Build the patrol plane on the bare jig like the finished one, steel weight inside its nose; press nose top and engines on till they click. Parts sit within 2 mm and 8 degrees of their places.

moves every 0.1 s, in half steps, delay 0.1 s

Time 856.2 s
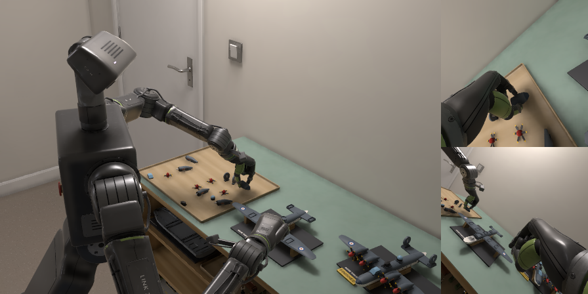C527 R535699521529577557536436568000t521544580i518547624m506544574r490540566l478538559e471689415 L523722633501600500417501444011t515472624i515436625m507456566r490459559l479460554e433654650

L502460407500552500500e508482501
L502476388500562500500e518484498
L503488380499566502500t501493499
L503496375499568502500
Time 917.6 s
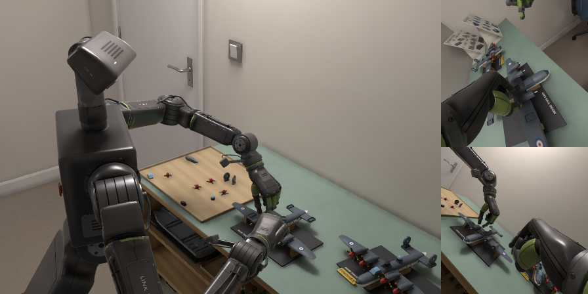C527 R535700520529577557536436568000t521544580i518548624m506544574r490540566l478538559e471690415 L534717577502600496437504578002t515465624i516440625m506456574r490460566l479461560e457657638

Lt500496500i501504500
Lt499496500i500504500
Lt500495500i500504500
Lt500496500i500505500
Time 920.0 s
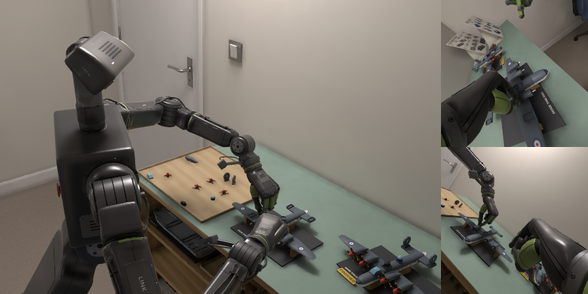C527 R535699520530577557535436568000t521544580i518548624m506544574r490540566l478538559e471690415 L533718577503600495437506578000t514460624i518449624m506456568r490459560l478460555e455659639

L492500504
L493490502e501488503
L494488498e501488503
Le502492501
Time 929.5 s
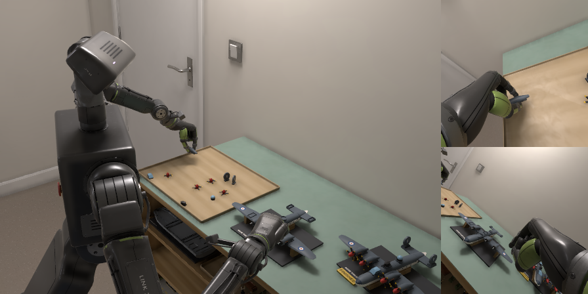C527 R535699521530577557535436568000t521544580i518548624m506544574r490540566l478538559e471690415 L474718692520596483428503430005t515469624i516442626m507456565r490458558l478459552e387639650

L523476455501558498500
L528486446499568497500
L531492439498576499500
L532494435498580499500
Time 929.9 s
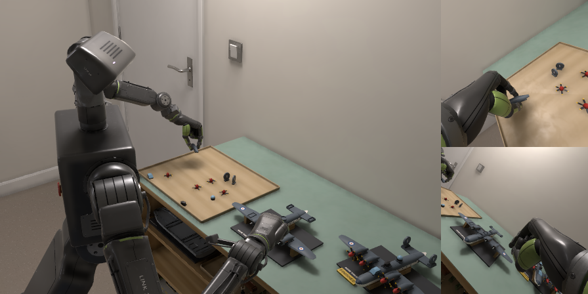C527 R535699521530577557535436568000t521544580i518548624m506544574r490540566l478538559e471690415 L479714682511596475405503470005t515469624i516442626m507456565r490458558l478459552e392641652

L532496435501582498500
L534498436501582498500
L532498435498580499500
L532498435497580501500e587522500
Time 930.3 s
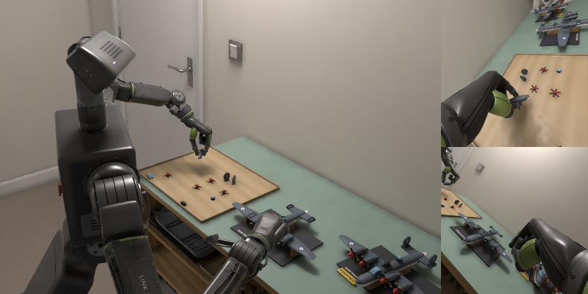C527 R535699521530577557536436568000t521544580i518548624m506544574r490540566l478538559e471690415 L485714668496596473404505529005t515469624i516442626m507456565r490458558l478459552e406647654

L530498434498580499500e594516498
L530496434500580500500
L528496434499580502500
L529496432497578501500
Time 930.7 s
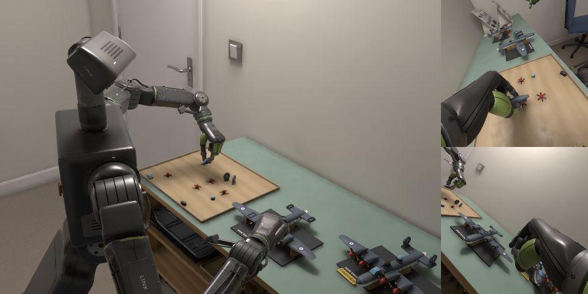C527 R535700521529577557536436568000t521544580i518548624m506544574r490540566l478538559e471690415 L491714655482596479437505577005t515469624i516442626m507456565r490458558l478459552e427651652

L529498432497578501500
L529498432499580502500
L529496432499580502500e594502458
L529496432499578502500e587498453
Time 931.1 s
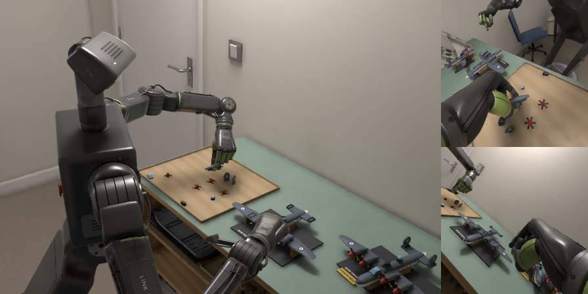C527 R535700521529577557536436568000t521544580i518548624m506544574r490540566l478538559e471690415 L497714641472596492491506599005t515469624i516442626m507456565r490458558l478459552e447653645

L528496434500578500500e582498451
L527498433500580500500e574500448
L525498432499580502500e571498445
L527498433499578502500e572488441
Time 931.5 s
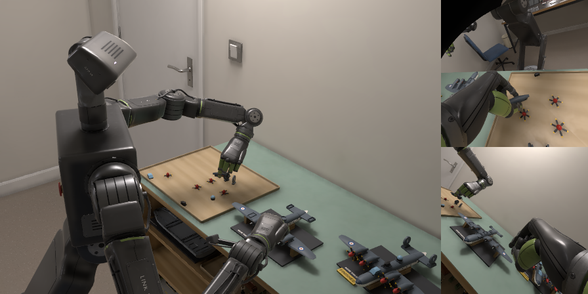C527 R535700521529577557536436568000t521544580i518548624m506544574r490540566l478538559e471690415 L504714628472596509548506587005t515469624i516442626m507456565r490458558l478459552e463652634

L527498433499578502500t502492498i501506498e569470438
L524498434499578502500e564460436
L523496436499578502500e555468437
L523496436500580500500
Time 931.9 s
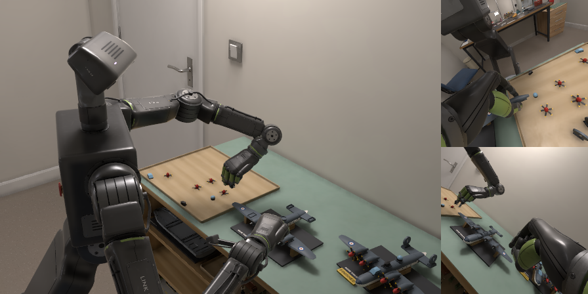C527 R535699520529577557536436568000t521544580i518548624m506544574r490540566l478538559e471690415 L510714614480595523588508546005t516468624i516442626m507456564r490458558l478459552e476645621

L523498436500580500500e541476440
L523498436500578500500e536474441
L523498438501578503500e529476443
L523498438501578503500
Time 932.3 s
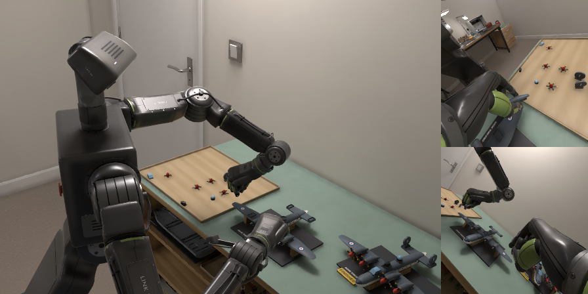C527 R535700520529577557536436568000t521544580i518548624m506544574r490540566l478538559e471690415 L516714600496595531599508489005t516468624i516441626m507456564r490458558l478459552e483640609

L524498441500578500500
L521498444500574500500
L518500451500566500500e513482464
L514504461500552500500
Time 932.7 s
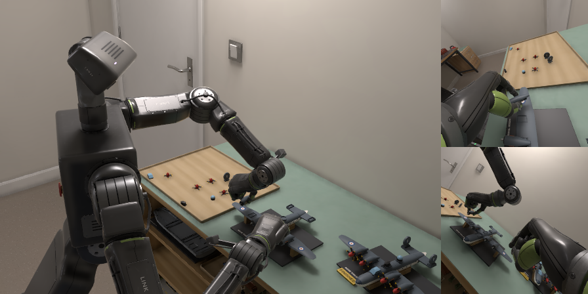C527 R535700520529577557536436568000t521544580i518548624m506544574r490540566l478538559e471690415 L521714589511595530581509442005t516468624i516441626m507456564r490458558l478459552e486638603

L510508474500536500500
L503516486500520500500
L499520496500508500500e500520500
L498516499
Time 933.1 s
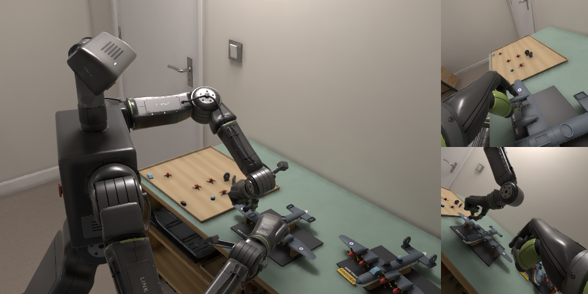C527 R535699520529577557536436568000t521544580i518548624m506544574r490540566l478538559e471690415 L524716582519595526561509421005t516468624i516441626m507456564r490458558l478459552e488637598

L497508501
L497502501
Lt500493497
hold
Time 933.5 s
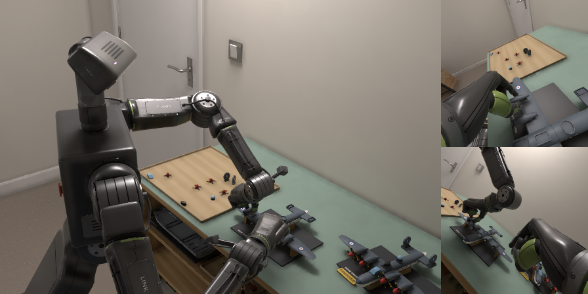C527 R535700520529577557536436568000t521544580i518548624m506544574r490540566l478538559e471690415 L524719582519595526560509421005t516468624i516441626m507456564r490458558l478459552e488639598

hold
hold
hold
L496500505
